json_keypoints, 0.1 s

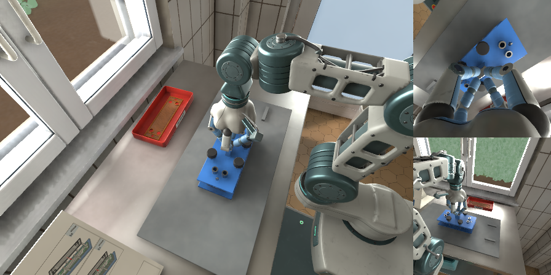R 491 26 1050, 0 0 -100, 99 13 0, 18, tips 0 -19 158, 18 0 158, 0 18 158, -19 0 158. Base. Camera 380 379 1570, 27 -52 -81, -89 -45 -2
{"arm": {"points": [491.7, 26.1, 1169.5, 472.6, 23.2, 1049.6, 510.2, 28.0, 1049.5], "thumb": [0.0, -18.7, 157.5], "index": [18.3, 0.0, 157.6], "middle": [0.0, 18.2, 157.5], "ring": [-18.7, 0.0, 157.6]}, "base": [0.0, 0.0, 0.000]}

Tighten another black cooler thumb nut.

{"arm": {"points": [500.0, 34.5, 1169.5, 484.9, 23.6, 1049.4, 515.4, 46.5, 1049.5], "thumb": [0.0, -18.7, 157.9], "index": [18.6, 0.0, 157.7], "middle": [0.0, 18.5, 157.5], "ring": [-19.1, 0.0, 158.1]}, "base": [0.1, 0.0, 0.000]}
